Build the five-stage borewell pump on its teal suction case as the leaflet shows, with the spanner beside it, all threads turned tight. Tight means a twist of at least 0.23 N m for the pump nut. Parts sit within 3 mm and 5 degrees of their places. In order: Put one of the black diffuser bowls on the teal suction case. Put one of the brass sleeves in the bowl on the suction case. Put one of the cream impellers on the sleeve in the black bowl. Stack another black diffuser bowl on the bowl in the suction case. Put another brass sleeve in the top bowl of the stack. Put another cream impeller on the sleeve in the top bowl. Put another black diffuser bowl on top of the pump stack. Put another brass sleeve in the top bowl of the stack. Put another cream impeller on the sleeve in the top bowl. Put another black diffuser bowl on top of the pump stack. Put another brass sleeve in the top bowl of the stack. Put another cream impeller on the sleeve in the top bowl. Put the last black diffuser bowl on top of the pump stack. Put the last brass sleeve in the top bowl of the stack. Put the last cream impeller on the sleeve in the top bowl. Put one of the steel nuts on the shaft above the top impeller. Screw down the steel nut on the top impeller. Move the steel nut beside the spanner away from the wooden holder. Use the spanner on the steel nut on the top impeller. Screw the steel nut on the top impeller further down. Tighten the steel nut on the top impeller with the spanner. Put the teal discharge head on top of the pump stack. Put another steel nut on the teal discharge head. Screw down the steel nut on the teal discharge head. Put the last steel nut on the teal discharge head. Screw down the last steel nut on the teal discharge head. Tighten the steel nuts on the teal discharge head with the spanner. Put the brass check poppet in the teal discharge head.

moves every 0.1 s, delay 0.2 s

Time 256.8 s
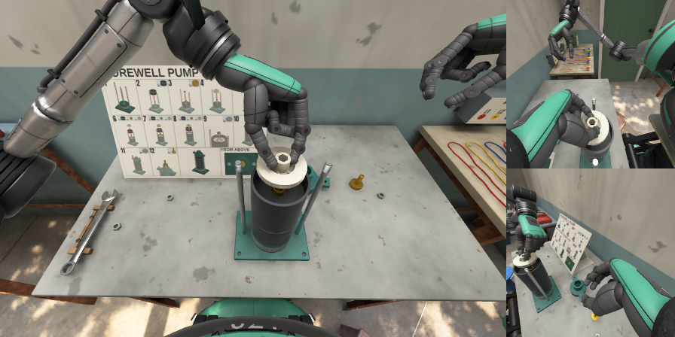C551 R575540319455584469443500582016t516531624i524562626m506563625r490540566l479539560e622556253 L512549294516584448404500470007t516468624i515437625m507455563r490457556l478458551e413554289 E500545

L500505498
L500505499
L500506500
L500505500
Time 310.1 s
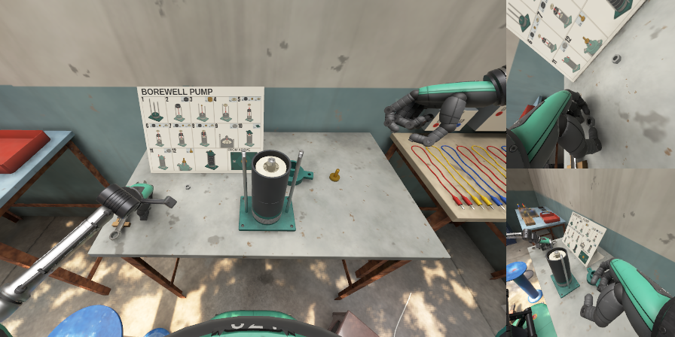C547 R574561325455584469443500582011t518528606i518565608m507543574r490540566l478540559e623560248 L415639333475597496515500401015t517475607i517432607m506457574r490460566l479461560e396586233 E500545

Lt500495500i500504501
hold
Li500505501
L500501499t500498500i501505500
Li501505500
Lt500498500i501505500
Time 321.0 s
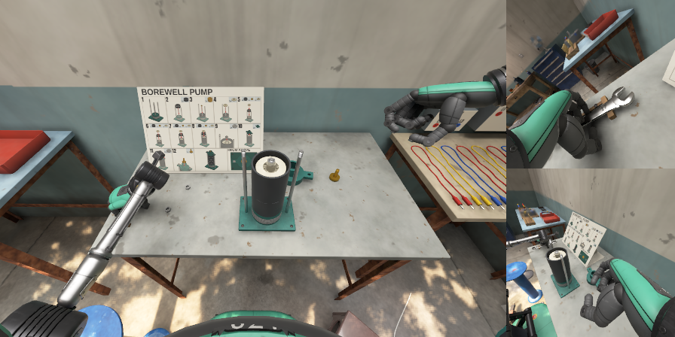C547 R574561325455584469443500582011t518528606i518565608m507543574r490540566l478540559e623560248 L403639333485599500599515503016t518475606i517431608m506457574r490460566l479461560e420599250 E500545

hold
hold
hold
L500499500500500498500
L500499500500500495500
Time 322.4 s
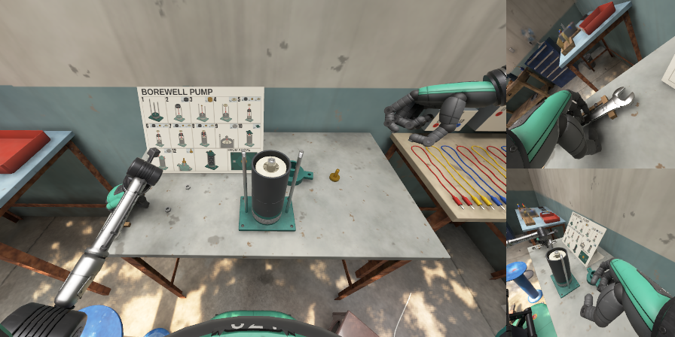C547 R574561325455584469443500582011t518528606i518565608m507543574r490540566l478540559e623560248 L404638333493600500600507503017t517475607i517431608m506457574r490460566l479461560e420599249 E500545

Lt500498499i500502498m500500497r500500497l500500497
Lt501495498i501506497
Lt501494498i501506498m500500497r500500497l501500497
Lt501495498i501506498m500500497r500500497
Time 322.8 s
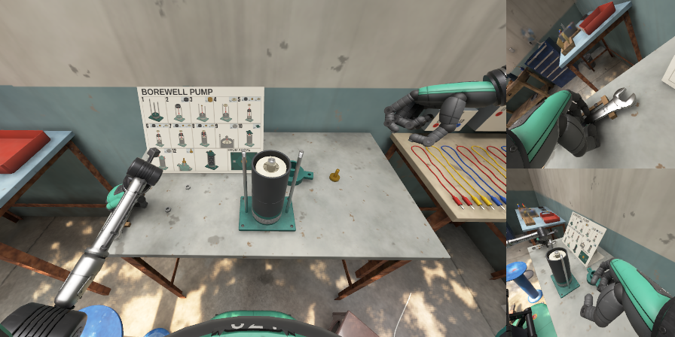C547 R574561325455584469443500582011t518528606i518565608m507543574r490540566l478540559e623560248 L404638333493600500600507503007t517469605i518436606m506456572r490460564l479461558e420599249 E500545

Lt500494498m500500497r500500497l501499498
Li501506498m500500497r500500497l500500498
Lm500500497r500500497l500500498
Li501507498m500500497l500500498
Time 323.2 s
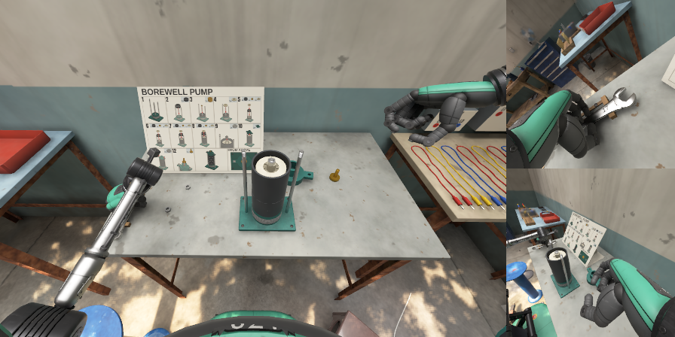C547 R574561325455584469443500582011t518528606i518565608m507543574r490540566l478540559e623560248 L404638333493600500600507503004t518467605i518438606m506456568r490460561l479460555e420599249 E500545

Lt501494497m500500497r500499498l500499498
hold
L500497500m500499498r500499499l500499499
L500492500
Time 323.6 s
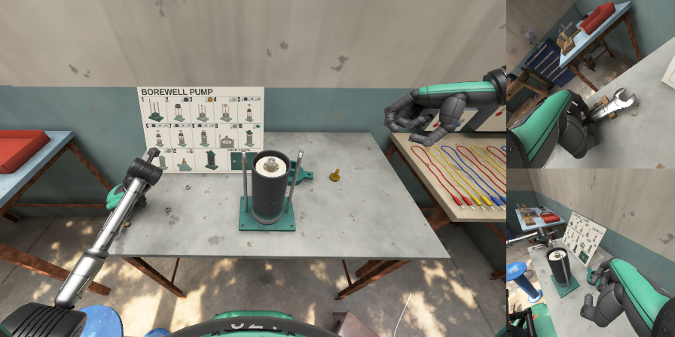C547 R574561325455584469443500582011t518528606i518565608m507543574r490540566l478540559e623560248 L404638333493600500600507503004t518467605i518439607m506456564r490459558l479459552e420599249 E500545

L499490500m500499499r499499499l500499499
L499493500
L500497500
Lr500498499
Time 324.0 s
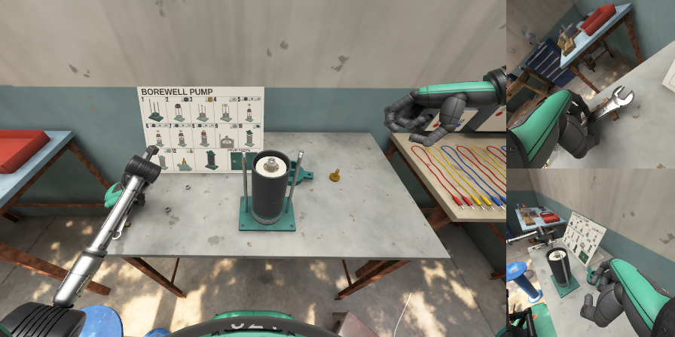C547 R574561325455584469443500582011t518528606i518565608m507543574r490540566l478540559e623560248 L404635333493600500600507503005t518467605i518439607m506455563r490458557l478458551e420599249 E500545

hold
L501495500
L502487501
L507482506500504500500
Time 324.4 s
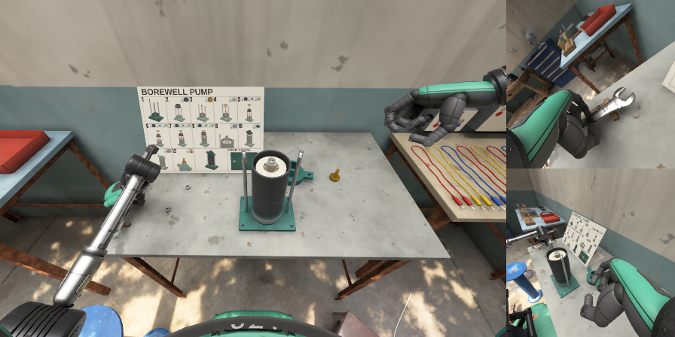C547 R574561325455584469443500582011t518528606i518565608m507543574r490540566l478540559e623560248 L404634333493600500600507503005t518467605i518439607m506455563r490457556l478458551e420599250 E500545

L516481512501511499500
L523483516501517499500
L527483519502519499500
L529483521502520499500
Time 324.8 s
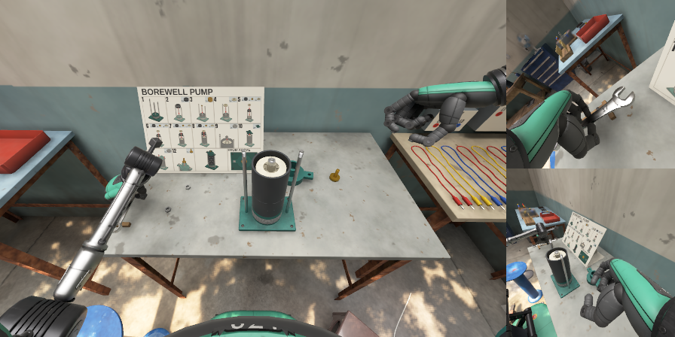C547 R574561325455584469443500582011t518528606i518565608m507543574r490540566l478540559e623560248 L408628337494600501600507493005t518467605i518439607m506455563r490457556l478458551e420598251 E500545

L530483521502520499500
L530484521502520499500e498495510
L530483520502520499500
L528483519502521499500
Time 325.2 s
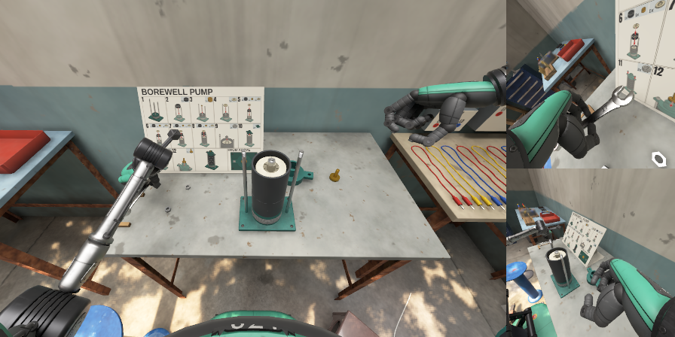C547 R574561325455584469443500582011t518528606i518565608m507543574r490540566l478540559e623560248 L420622345495600505594506466005t518467605i518439607m506455563r490457556l478458551e420597254 E500545

L528482517502521499500
L527481515502520499500
L525481514501520499500
L523482512501520500500
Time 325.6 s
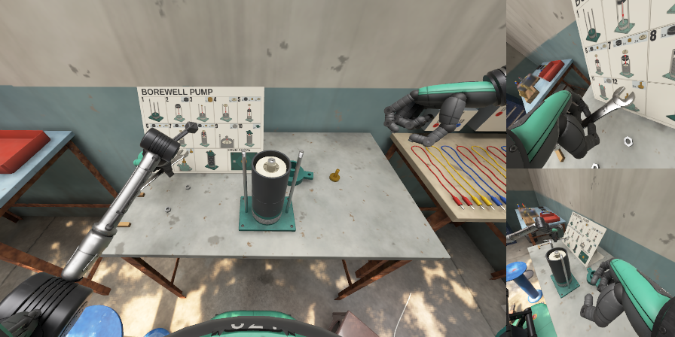C547 R574561325455584469443500582011t518528606i518565608m507543574r490540566l478540559e623560248 L432615353498600508580507441005t518467605i518439607m506455563r490457556l478458551e419595259 E500545

L520484509501520500500
L518485507500520500500
L516485507500520500500
L516484506500520501500t500494498i502507496
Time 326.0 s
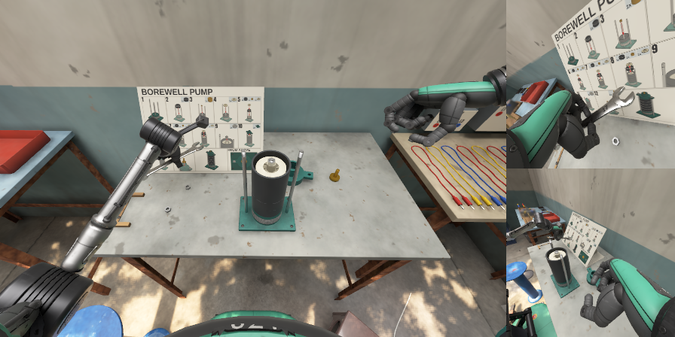C547 R574561325455584469443500582011t518528606i518565608m507543574r490540566l478540559e623560248 L441608357500600509560508421005t518467605i518439607m506455563r490457556l478458551e419593262 E500545

L516484505500520501500
L517484505500520500500e492492507
L516484504500520500500
L516483503500520501500
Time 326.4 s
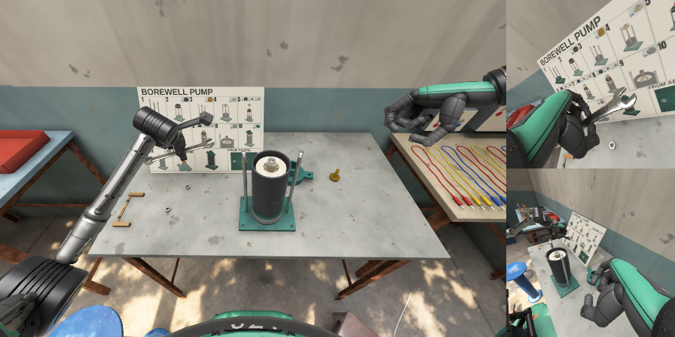C547 R574561325455584469443500582011t518528606i518565608m507543574r490540566l478540559e623560248 L448602360501600509535508407005t517467606i519439607m506455563r490457556l478458551e417591264 E500545

L516483503500521501500
L516484502500521500500
L515485502500520500500
L515485501500520500500
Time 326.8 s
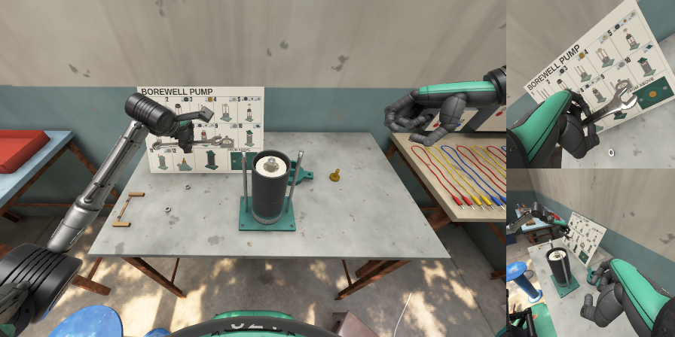C547 R574561325455584469443500582011t518528606i518565608m507543574r490540566l478540559e623560248 L454595361502600508507508401005t517467606i519439607m506455563r490457556l478458551e415587268 E500545

L516486501500520501500
L517487500500520501500
L517487500499520500500
L519487499499520500500
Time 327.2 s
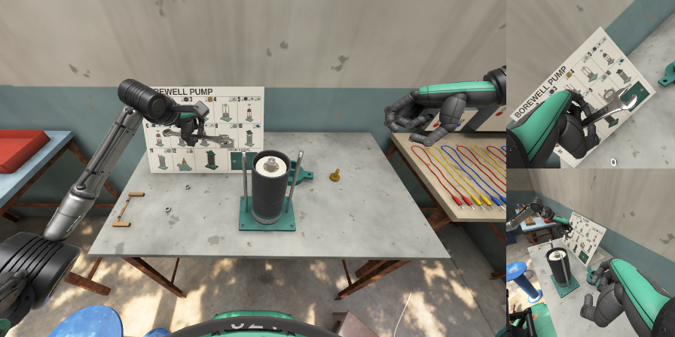C547 R574561325455584469443500582011t518528606i518565608m507543574r490540566l478540559e623560248 L462589362502600507475507404005t517467606i519439607m506455563r490457556l478458551e414583272 E500545

L522486498500520500500
L526486496500520500500
L528486495500520500500
L530488493500520500500
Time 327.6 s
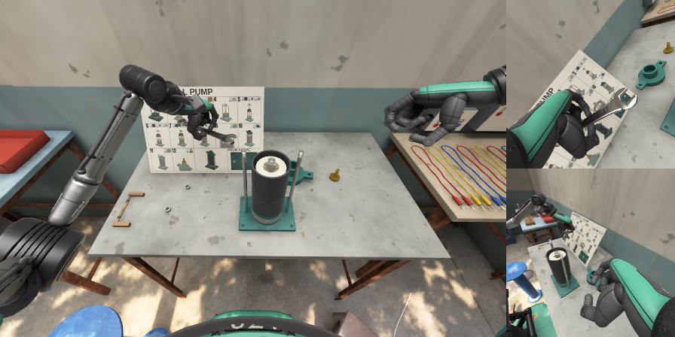C547 R574561325455584469443500582011t518528606i518565608m507543574r490540566l478540559e623560248 L471584361504600506448507415005t517467606i519439607m506455563r490457556l478458551e416580277 E500545

L530490492501520500500
L530492491500520499500
L529492491500520499500
L529493490500520500500
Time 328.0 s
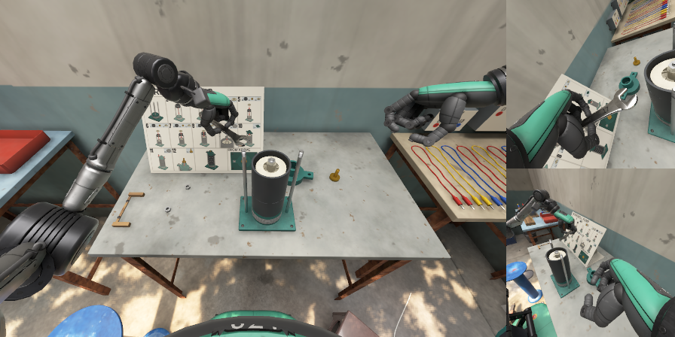C547 R574561325455584469443500582011t518528606i518565608m507543574r490540566l478540559e623560248 L481580359504600505429507430005t517467606i519439607m506455563r490457556l478458551e420578281 E500545

L529493490500520500500
L525497491500516500500
L518502492500510499500
L510505494500505499500
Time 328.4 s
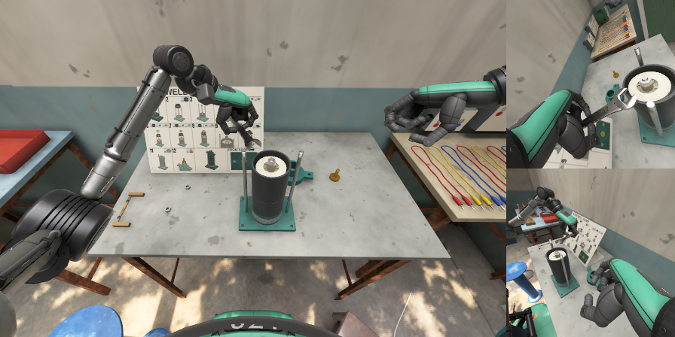C547 R574561325455584469443500582011t518528606i518565608m507543574r490540566l478540559e623560248 L495578355506600503411506455005t517467606i519439607m506455563r490457556l478458551e427575287 E500545

L505505496
L502504497t502493497i500506497
hold
L500501499
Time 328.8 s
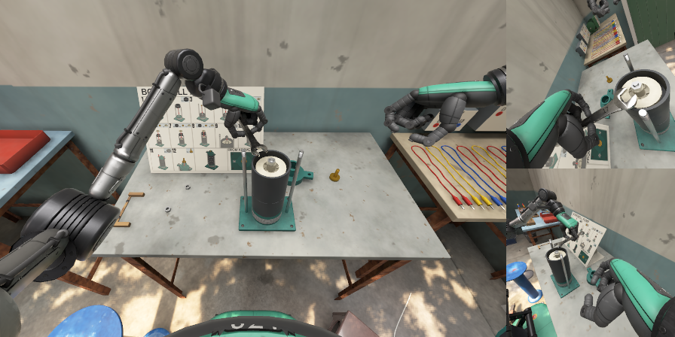C547 R574561325455584469443500582011t518528606i518565608m507543574r490540566l478540559e623560248 L498580353507600503409507459005t518467606i519439607m506455563r490457556l478458551e428576286 E500545

hold
hold
hold
hold
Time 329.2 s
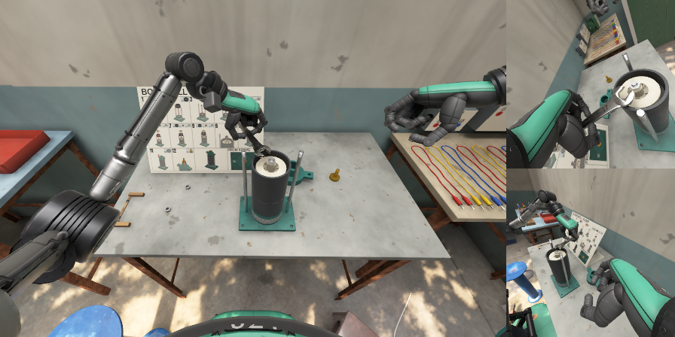C547 R574561325455584469443500582011t518528606i518565608m507543574r490540566l478540559e623560248 L498581352507600503409507459005t519467606i518439607m506455563r490457556l478458551e428576286 E500545

Lt500492496i501507497
L501501499t500491496i501508497
L502503498500500501500t500490496
L503503497i502509496
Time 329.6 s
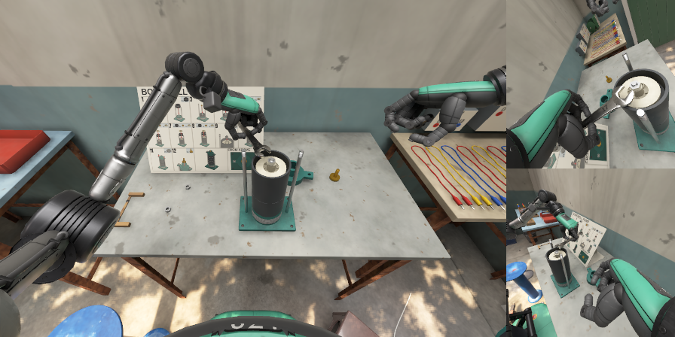C547 R574561325455584469443500582011t518528606i518565608m507543574r490540566l478540559e623560248 L498581352507600503409507459005t518467606i518439607m506455563r490457556l478458551e428576286 E500545

L503501496
L502499496
L502499496
L503499496
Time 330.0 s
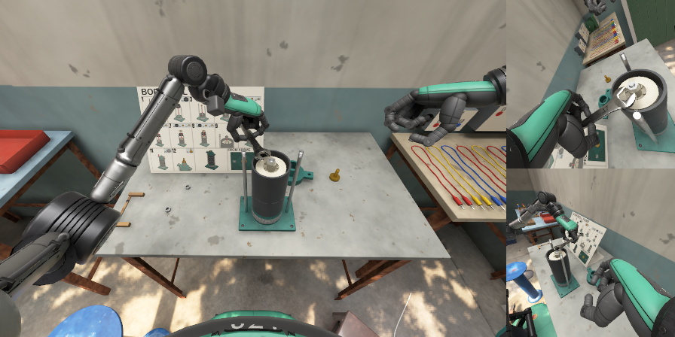C547 R574561325455584469443500582011t518528606i518565608m507543574r490540566l478540559e623560248 L499582351506600503409506459004t518467606i519439607m506455563r490457556l478458551e428577286 E500545

L500499500
hold
hold
hold
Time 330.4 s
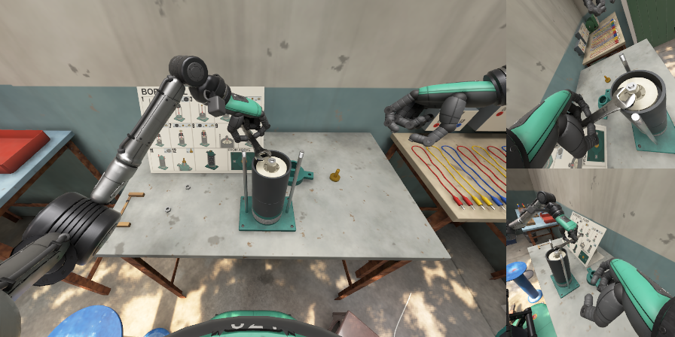C547 R574561325455584469443500582011t518528606i518565608m507543574r490540566l478540559e623560248 L499582351506600503409506459004t517467606i519439607m506455563r490457556l478458551e429577285 E500545

hold
hold
hold
L500499501
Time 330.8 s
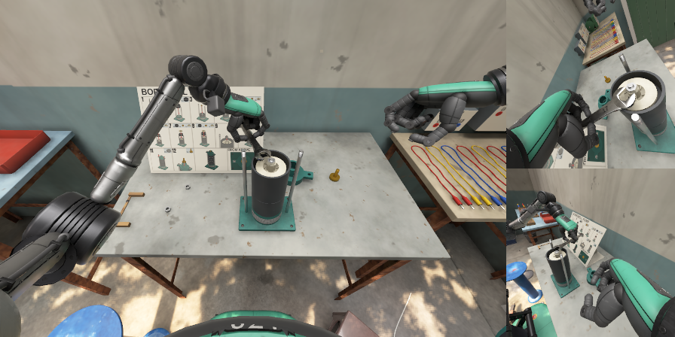C547 R574561325455584469443500582011t518528606i518565608m507543574r490540566l478540559e623560248 L499582351506600503409506459004t517467606i519439607m506455563r490457556l478458551e428577286 E500545

L500499502501500500500
L502499502
L504500501502500500500
L504500499
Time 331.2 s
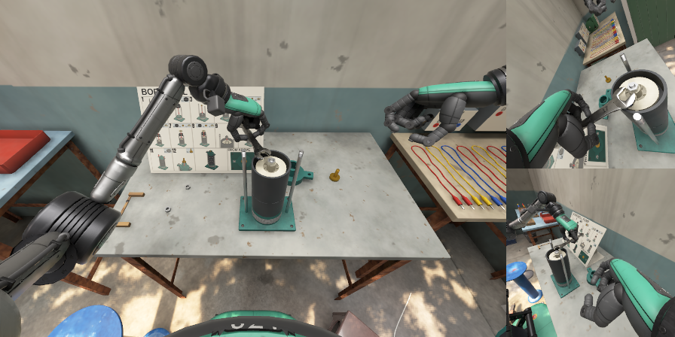C547 R574561325455584469443500582011t518528606i518565608m507543574r490540566l478540559e623560248 L499582352506600504409507459004t517467606i519439607m506455563r490457556l478458551e429577286 E500545

L503500497
L502499496t503491496i501508496
L502499496
L503499496
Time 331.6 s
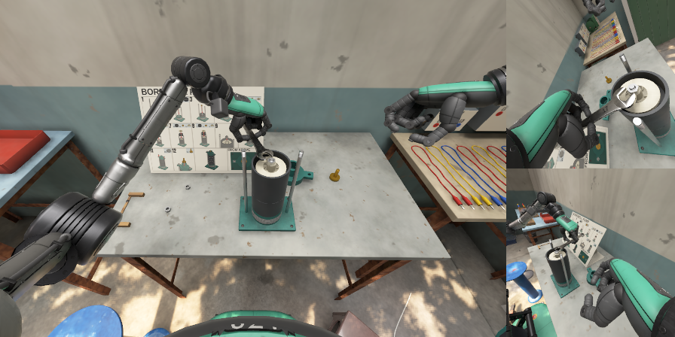C547 R574561325455584469443500582011t518528606i518565608m507543574r490540566l478540559e623560248 L500582351506600505409507459004t517467606i519439607m506455563r490457556l478458551e429577286 E500545

L503500496t501491496
L500499500
Lt502491496
hold
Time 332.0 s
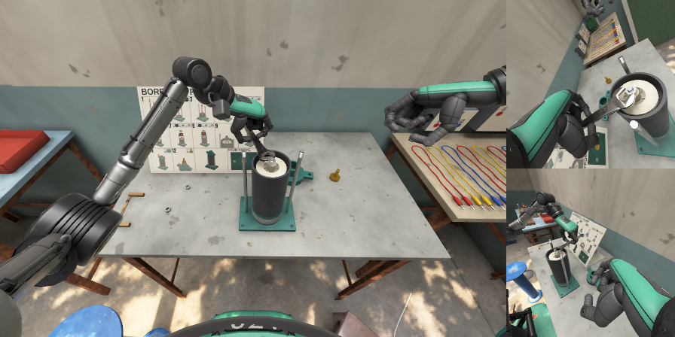C547 R574561325455584469443500582011t518528606i518565608m507543574r490540566l478540559e623560248 L501582350506600505409507459005t517467606i519439607m506455563r490457556l478458551e429577285 E500545

hold
hold
hold
L500499500
L498499501
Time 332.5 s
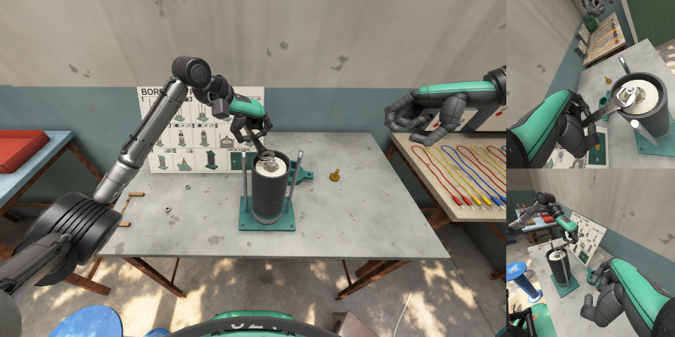C547 R574561325455584469443500582011t518528606i518565608m507543574r490540566l478540559e623560248 L501582351506600505409507459005t518467606i519439607m506455563r490457556l478458551e429577285 E500545

L497499502
L496499502
hold
L499499499t502492496i501507497
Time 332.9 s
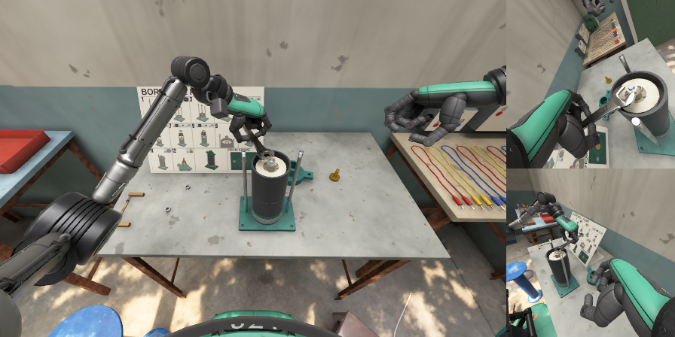C547 R574561325455584469443500582011t518528606i518565608m507543574r490540566l478540559e623560248 L500582351506600505409507459005t518467606i519439607m506455563r490457556l478458551e429577286 E500545

L501499497t501492496
L502499497
L503499497
L503499497
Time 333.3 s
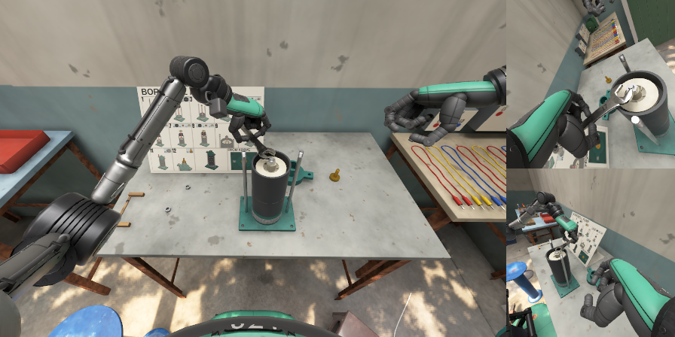C547 R574561325455584469443500582011t518528606i518565608m507543574r490540566l478540559e623560248 L500582351506600505409507459005t519467606i519439607m506455563r490457556l478458551e429577285 E500545

L502499496
L502500496
L502500496
L503499497
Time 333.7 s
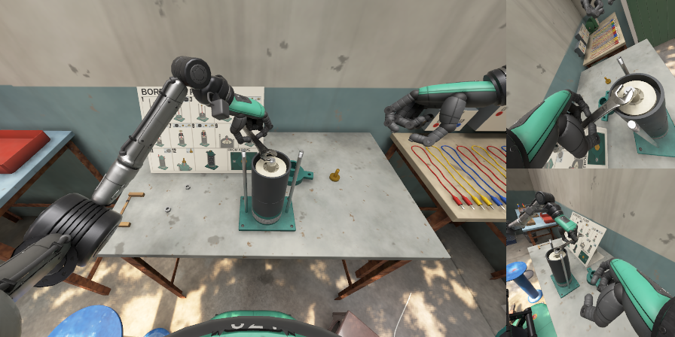C547 R574561325455584469443500582011t518528606i518565608m507543574r490540566l478540559e623560248 L501581350506600505409507459005t519467606i519439608m506455563r490457556l478458551e429578285 E500545

L502499497
L501499498
hold
L500499500
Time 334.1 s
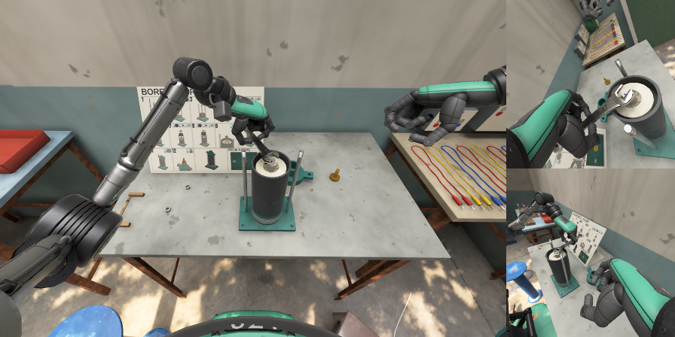C547 R574561325455584469443500582011t518528606i518565608m507543574r490540566l478540559e623560248 L502582349506600505409507459005t519467606i519439608m506455563r490457556l478458551e429578285 E500545

hold
L500499501
L497499503
L495499505
L494499507
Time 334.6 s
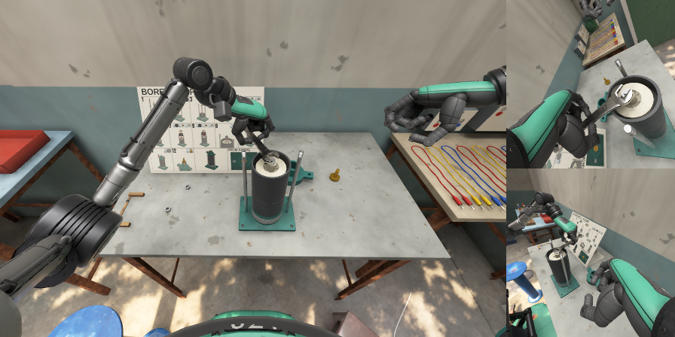C547 R574561325455584469443500582011t518528606i518565608m507543574r490540566l478540559e623560248 L502582349506600505409507459005t519467606i519439608m506455563r490457556l478458551e429578285 E500545

L495499508500501500500
L497497508500503501500
L499495507501504500500
L501495505501504500500
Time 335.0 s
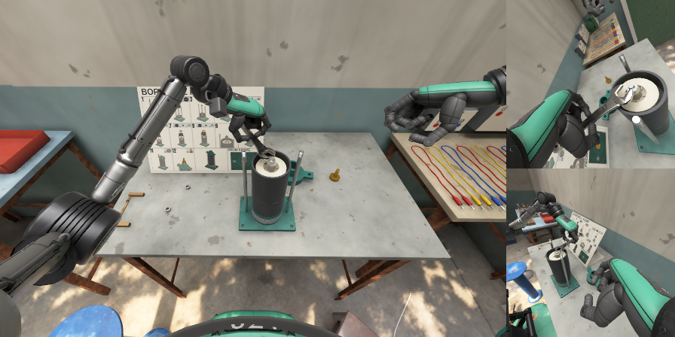C547 R574561325455584469443500582011t518528606i518565608m507543574r490540566l478540559e623560248 L500582352506600505409507460005t519467606i519439608m506455563r490457556l478458551e429577286 E500545

L501497503
L500498502500501500500
L500498501500501500500
hold
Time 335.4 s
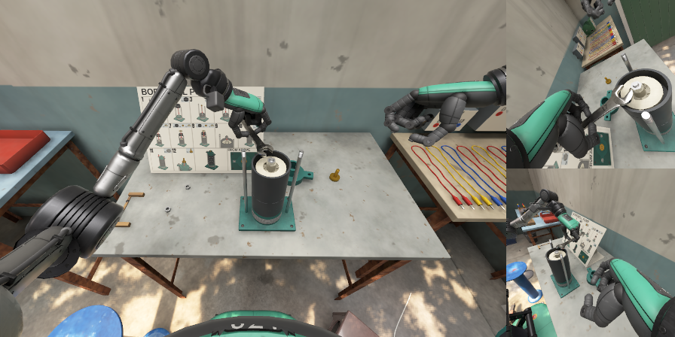C547 R574561325455584469443500582011t518528606i518565608m507543574r490540566l478540559e623560248 L500580354506600505407507464005t519467606i519439608m506455563r490457556l478458551e430575287 E500545

hold
hold
L500500499t500491496i501509495
L499501498
